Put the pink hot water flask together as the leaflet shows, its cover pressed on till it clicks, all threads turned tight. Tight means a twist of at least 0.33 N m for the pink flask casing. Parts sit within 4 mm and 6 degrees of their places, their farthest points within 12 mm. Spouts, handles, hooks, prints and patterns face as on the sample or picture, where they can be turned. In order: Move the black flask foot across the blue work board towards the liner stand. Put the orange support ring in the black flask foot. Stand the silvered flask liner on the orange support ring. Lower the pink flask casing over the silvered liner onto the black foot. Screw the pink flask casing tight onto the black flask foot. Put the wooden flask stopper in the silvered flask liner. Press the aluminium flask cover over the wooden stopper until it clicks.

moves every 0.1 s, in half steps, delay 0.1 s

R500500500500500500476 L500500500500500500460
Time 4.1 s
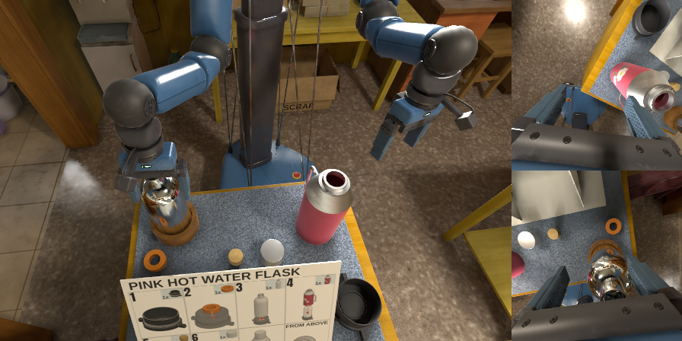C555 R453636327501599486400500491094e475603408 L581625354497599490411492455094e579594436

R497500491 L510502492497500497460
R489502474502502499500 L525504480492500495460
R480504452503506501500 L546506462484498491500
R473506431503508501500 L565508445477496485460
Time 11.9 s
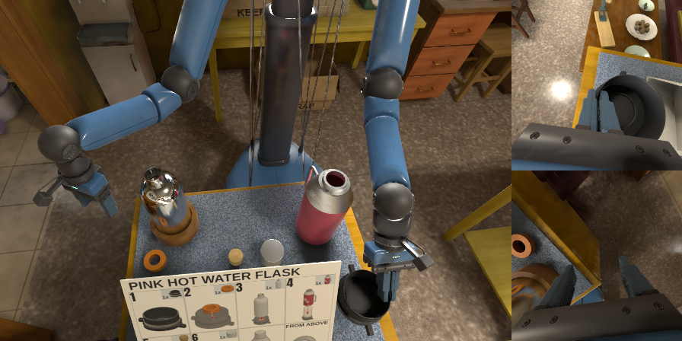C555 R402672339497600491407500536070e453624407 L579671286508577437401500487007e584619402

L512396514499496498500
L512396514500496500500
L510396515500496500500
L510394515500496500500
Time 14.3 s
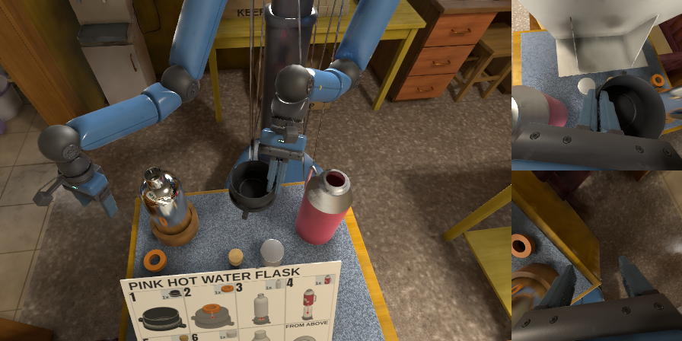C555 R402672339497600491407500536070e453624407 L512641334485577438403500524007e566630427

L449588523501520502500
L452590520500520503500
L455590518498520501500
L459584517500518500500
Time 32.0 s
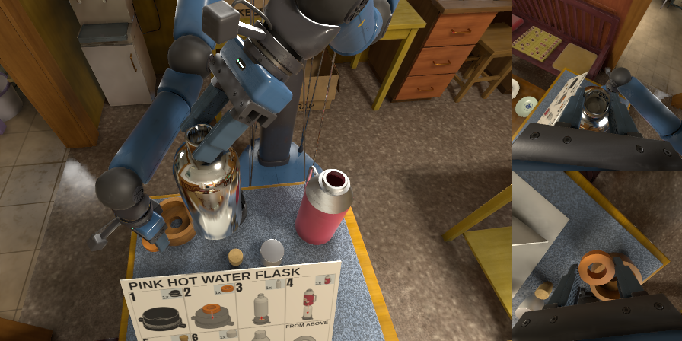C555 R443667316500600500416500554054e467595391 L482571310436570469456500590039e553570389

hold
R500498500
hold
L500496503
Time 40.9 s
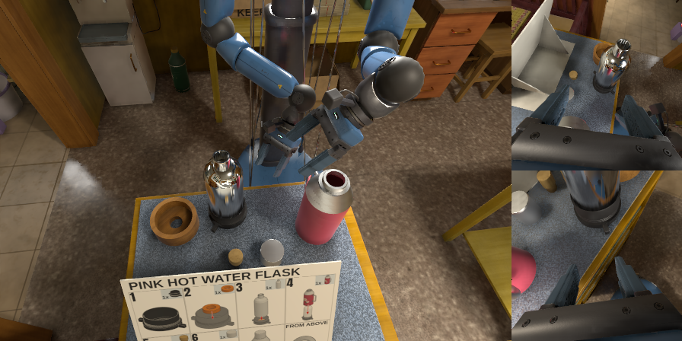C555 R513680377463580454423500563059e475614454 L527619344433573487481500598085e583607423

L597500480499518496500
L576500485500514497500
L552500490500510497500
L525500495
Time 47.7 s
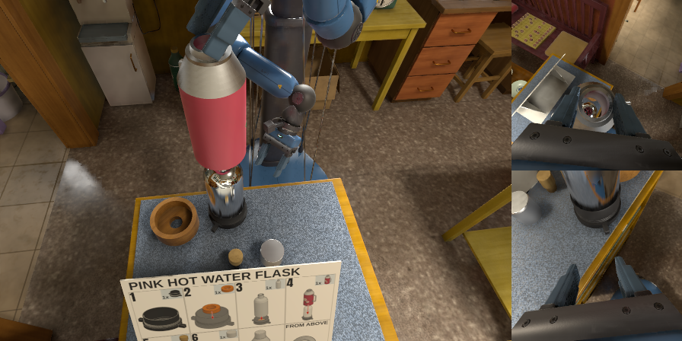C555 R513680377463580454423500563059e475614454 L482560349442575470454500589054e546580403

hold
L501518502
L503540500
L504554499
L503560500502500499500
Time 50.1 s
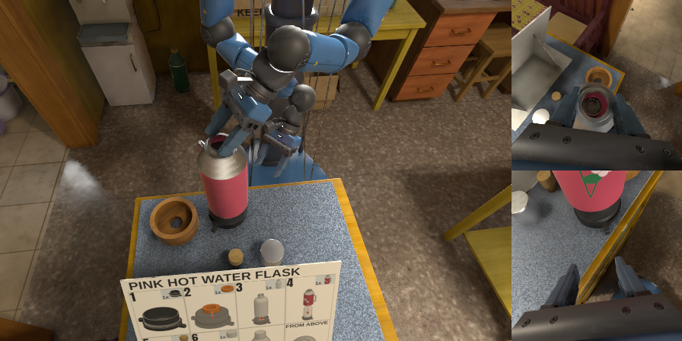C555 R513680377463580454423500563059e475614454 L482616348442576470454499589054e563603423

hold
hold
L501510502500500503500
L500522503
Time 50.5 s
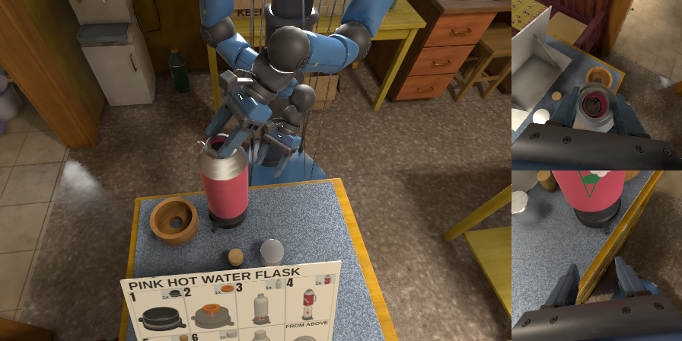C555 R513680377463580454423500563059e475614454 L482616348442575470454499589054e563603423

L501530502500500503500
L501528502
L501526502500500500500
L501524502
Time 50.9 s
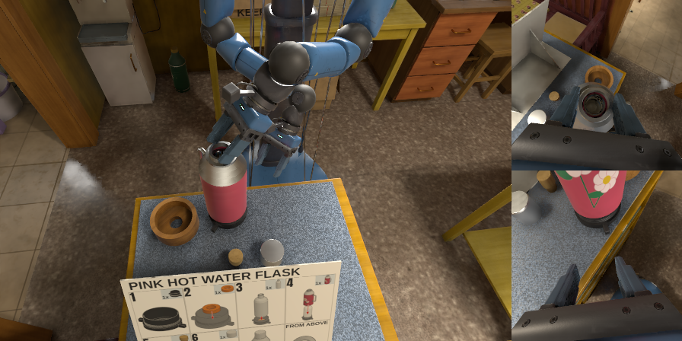C555 R513680377463580454423500563059e475614454 L482623348440574470454499589054e565604425

L501516502
L501506502
L500500500
hold
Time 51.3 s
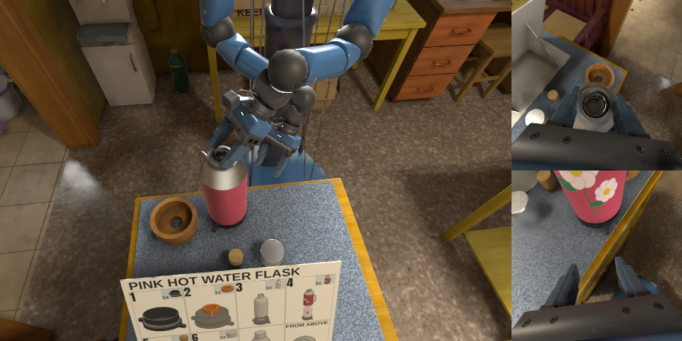C555 R512680377463580454423500563059e475614454 L482627348441575470454499589054e565605426

hold
hold
hold
L500500500500500500521
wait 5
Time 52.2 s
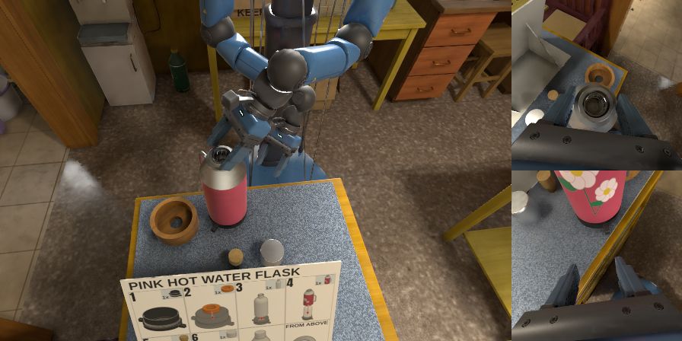C555 R513680377463580454423500563059e475614454 L482627348441575470454499589074e565604426

L501500502500500497500
L501500502503500492500
L500498503508500485500
L500500503512500477500
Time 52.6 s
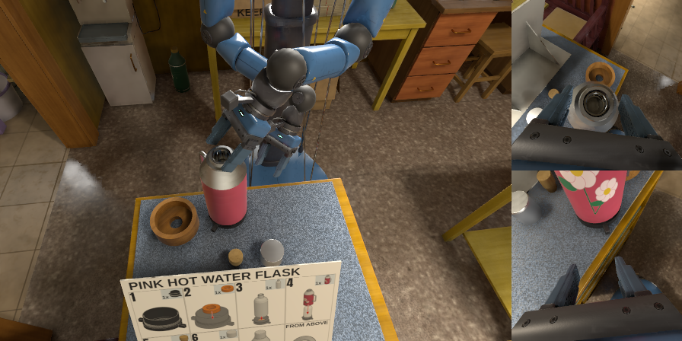C555 R513680377463580454423500563059e475614454 L482627348443577471454499589075e564604425

L501500502513500473500
L501500502515498471500
L503500503516498470500
L503500503515500469500
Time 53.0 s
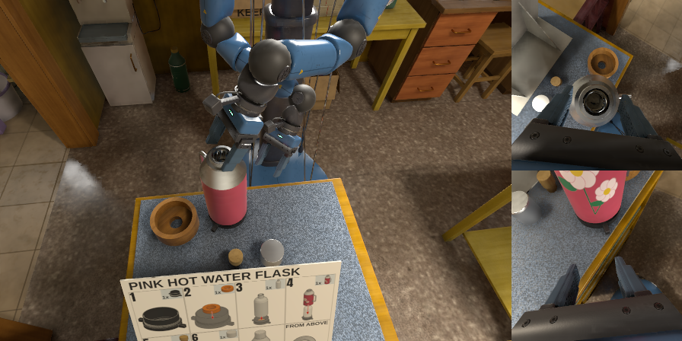C555 R513680377463580454423500563059e475614454 L482627349459589479453499588075e557598419

L503502503514500470500
L505504503515498471500
L504504502515498471500
L503504503513500473500
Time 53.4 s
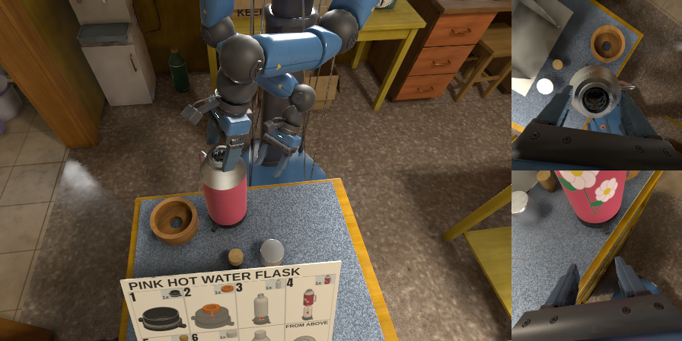C555 R513680377463580454423500563059e475614454 L483628349481598490452500588075e548589412

L503502503512500477500
L503500500510500484500
L503500500505500490500
L501500502502500496500
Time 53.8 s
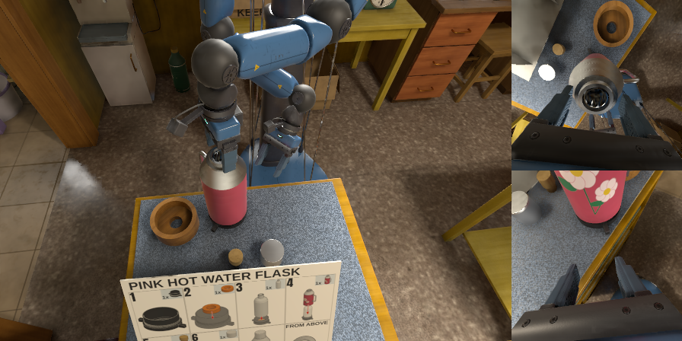C555 R512680377463580454423500563059e475614454 L484628350498600499452500588075e541579407

hold
hold
L500500500500500500476
hold
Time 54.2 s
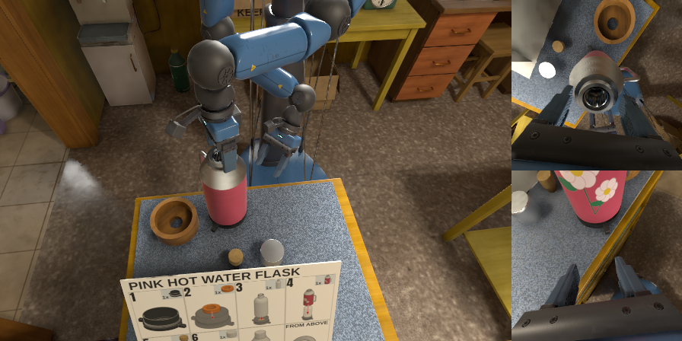C555 R513680377463580454423500563059e475614454 L484628350500600500452500588075e540578407

hold
hold
hold
hold
hold
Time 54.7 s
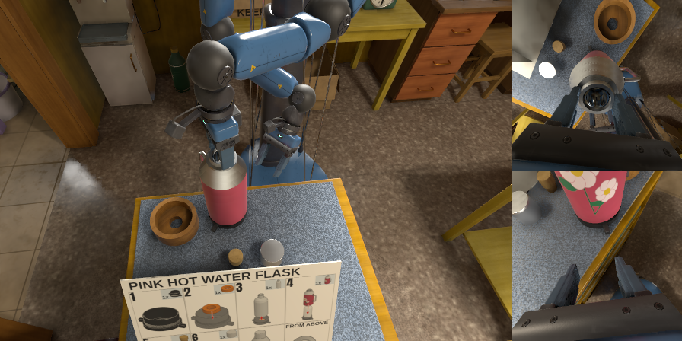C555 R513680377463580454423500563059e475614454 L484629350500600500452500588054e540578407

hold
L498500501500508500496
L498504501500522500500
L501506502500546500500
L501506502500576500500
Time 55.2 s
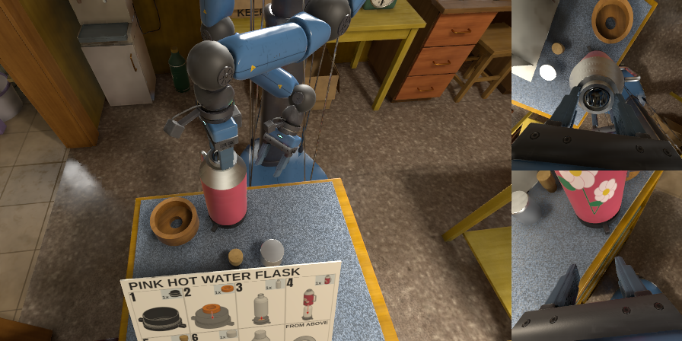C555 R513680377463580454423500563059e475614454 L484629350500600500459500591054e540578406

L500506500500594500500
L500506500500600500500
L501506502500602500500
L501506502500602500500
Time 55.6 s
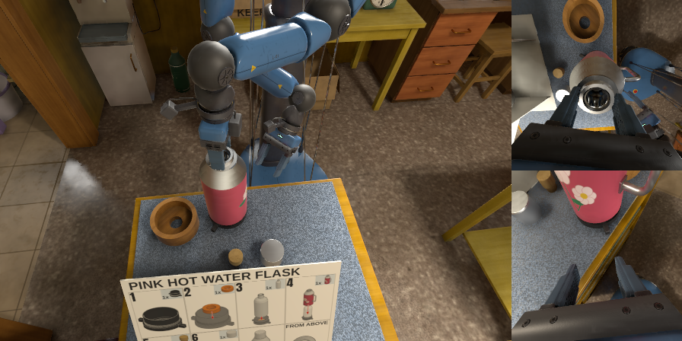C555 R513680377463580454423500563059e475614454 L484629350500600500524500597054e540578406

L500506503502600499500
L500506503502600499500
L501506502500602500500
L501506502500602500500
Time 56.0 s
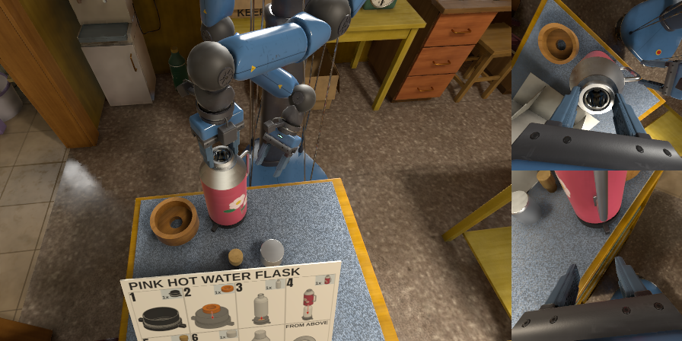C555 R513680377463580454423500563059e475614454 L484629350500600500585500553054e540578406

L500506503502600499500
L500506503502600499500
L501506502500602500500
L501506502500602500500
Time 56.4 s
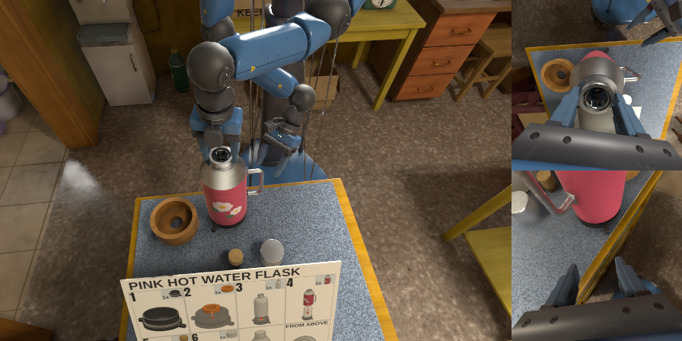C555 R513680377463580454423500563059e475614454 L484629350500600500598500479054e540578406

L501506502500600497500
L501506502500600497500
L501504502500602500500
L501504502500602500500
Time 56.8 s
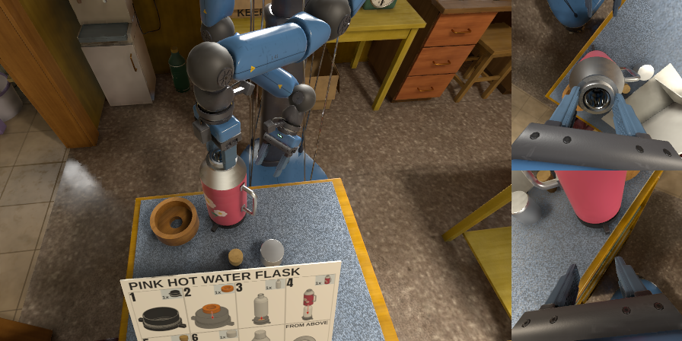C555 R513680377463580454423500563059e475614454 L484629350500600500555500417054e540578406

L501504502500600500500
L501504502500602500500
L501504502499602498500
L501504502499600498500
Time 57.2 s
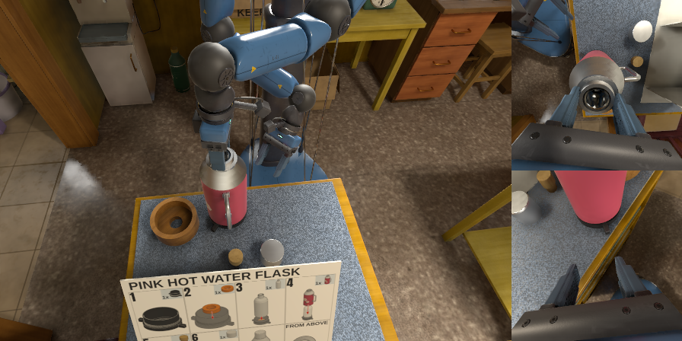C555 R513680377463580454423500563059e475614454 L484629350500600500481500402054e540578407

L501504502500600500500
L501504502500602500500
L501504502500602500500
L501504502500602500500
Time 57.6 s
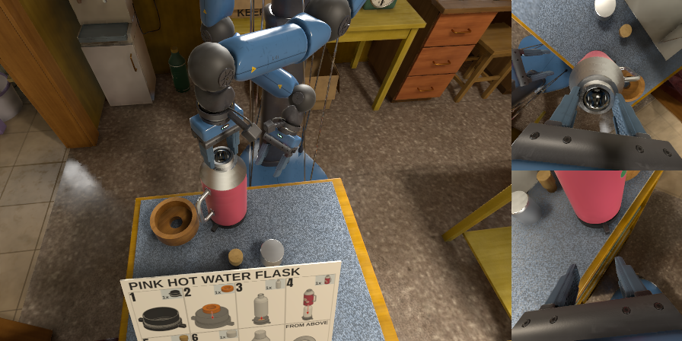C555 R513680377463580454423500563059e475614454 L484629350500600500418500443054e540578407

L501502502500602500500
L501502502500602500500
L500500500500592500500
L500498500500574500500
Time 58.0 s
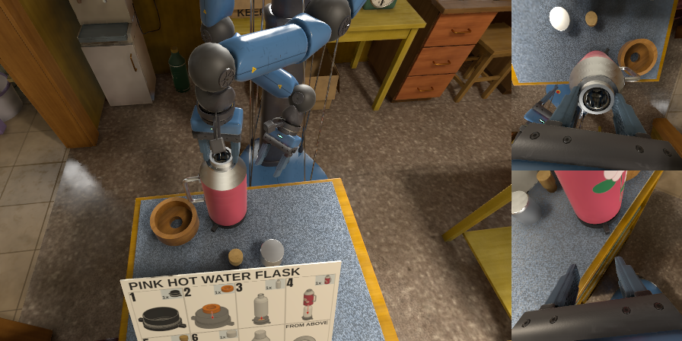C555 R513680377463580454423500563059e475614454 L484629350499600500402499518054e540578407

L501498502500548500500
L500498500500522500500
hold
hold
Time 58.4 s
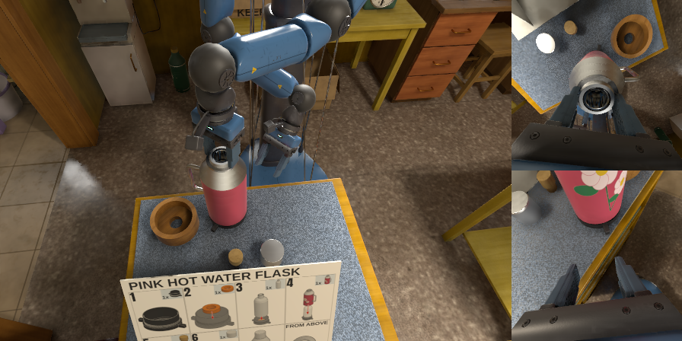C555 R513680377463580454423500563059e475614454 L484630350499600500416499554054e540578407

L501498502500498500521
hold
hold
hold
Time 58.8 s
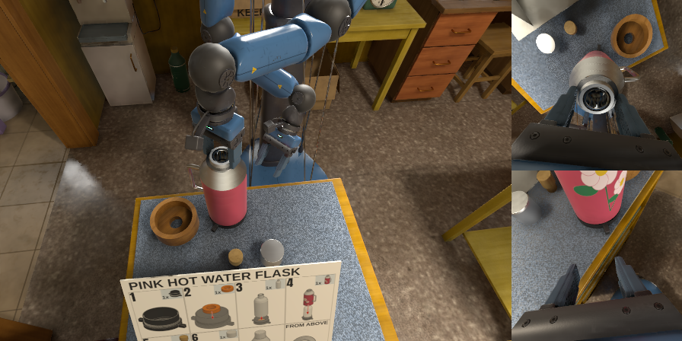C555 R513680377463580454423500563059e475614454 L484629350499600500416499554069e540578407

hold
hold
L500500500500496500500
L500500500500474500500
L500500500500448500500
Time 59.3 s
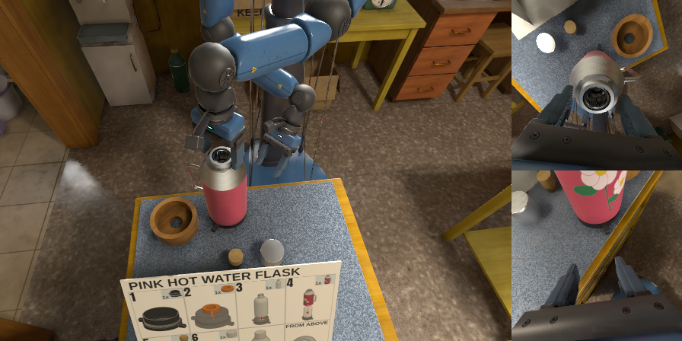C555 R513680377463580454423500563059e475614454 L484629350499600500415499552075e540578407

L500498500500422500500
L500498500500406500500
L500500500500400500500
L500500500500396500500
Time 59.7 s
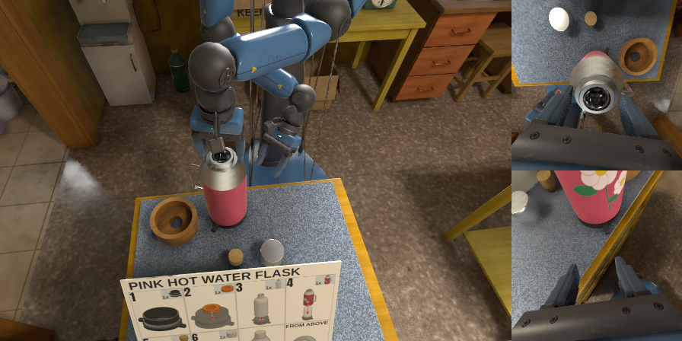C555 R513680377463580454423500563059e475614454 L484629350499600500400499500075e540578407

L500500500500396500500
L498500501500398500500
L500500503500398500500
L501498502500396500500
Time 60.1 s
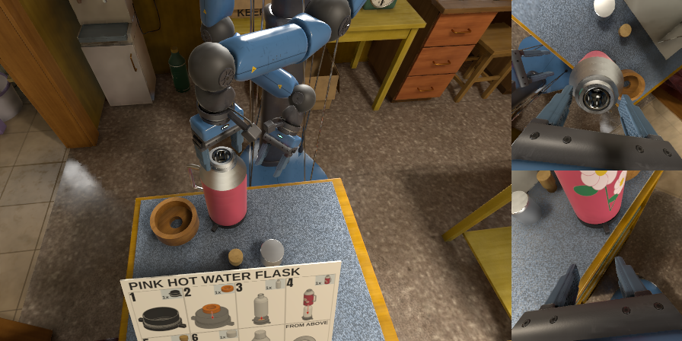C555 R513680377463580454423500563059e475614454 L484629350500600500430499429075e540578407

L500500500500396500500
L500500500500396500500
L500500500500398500500
L500498500500398500500
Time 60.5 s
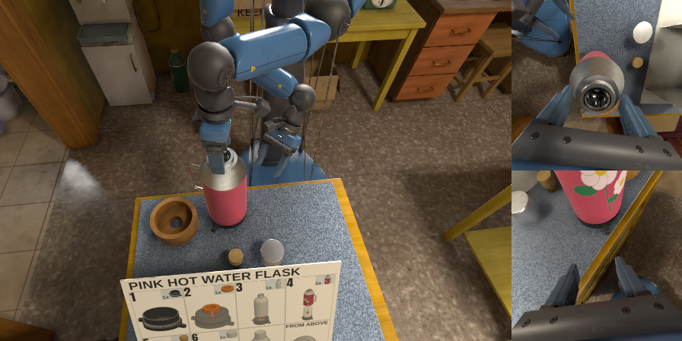C555 R513680377463580454423500563059e475614454 L484629350500600499502499400075e540578407

L500498500500396500500
L500500500500396500500
L500500500501396502500
L500498500501396502500
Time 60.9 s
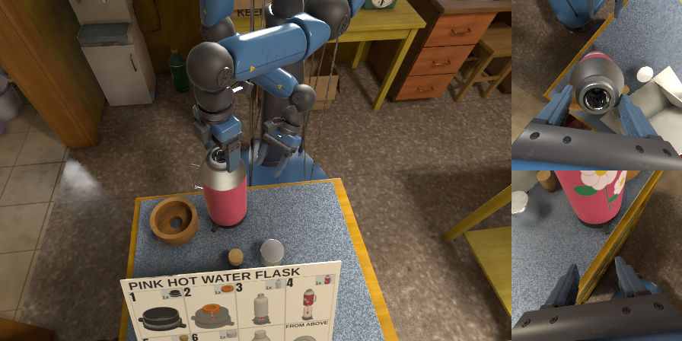C555 R513680377463580454423500563059e475614454 L484629350501600500572499431075e540578407

L501498502500398500500
L501500502500398500500
L500500500500398500500
L500500500500396500500
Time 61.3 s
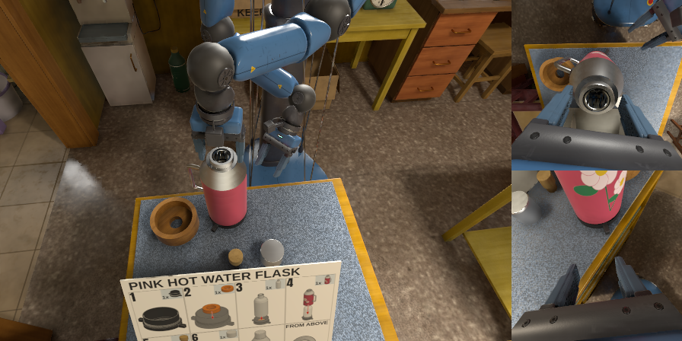C555 R513680377463580454423500563059e475614454 L484629350500600500600500503075e540578407

L500498500500396500500
L500500500500396500500
L500500500500398500500
L500500500500400500500
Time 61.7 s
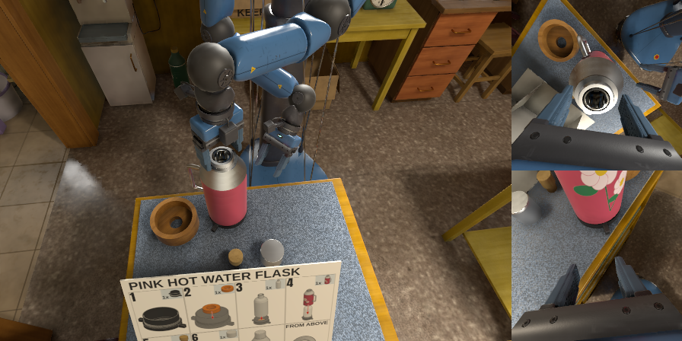C555 R513680377463580454423500563059e475614454 L484629350500600501568499574075e540578406

L500498500500414500500
L500498500498434501500
L500500500498464501500
hold
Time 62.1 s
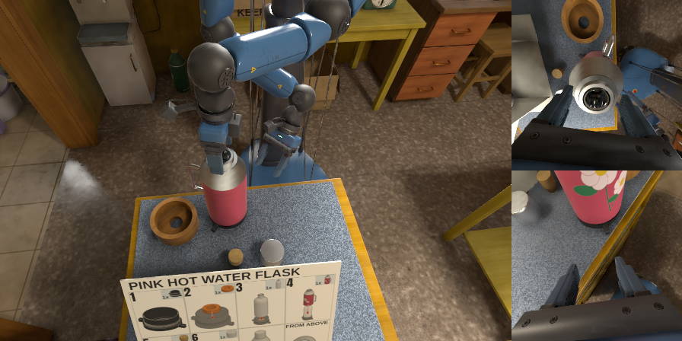C555 R513680377463580454423500563059e475614454 L484629350500600500509500600075e540578406

hold
L501500502502500499476
hold
L500498500
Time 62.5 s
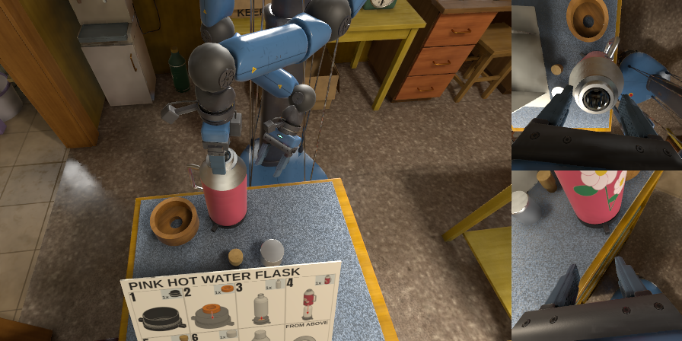C555 R513680377463580454423500563059e475614454 L484629350500600501504499600075e540578406

hold
hold
hold
L498500501500502500500
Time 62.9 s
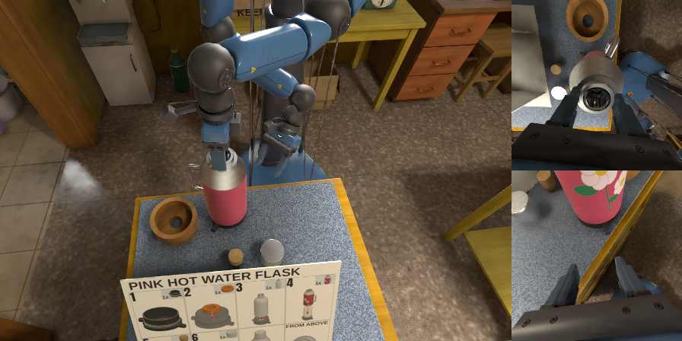C555 R513680377463580454423500563059e475614454 L484629350500600501504499600054e540578406

L498502501498516501500
L500506503498534501496
L501506502500564500500
L501506502502592499500
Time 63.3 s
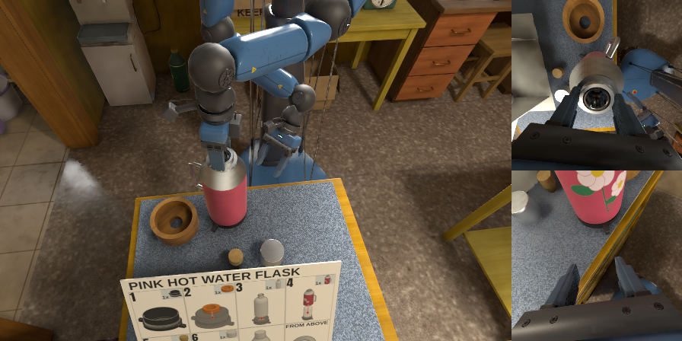C555 R513680377463580454423500563059e475614454 L484629350499600500517500599054e540578407

L501506502502604499500
L500506503500606500500
L500506503500606500500
L501506502500606500500
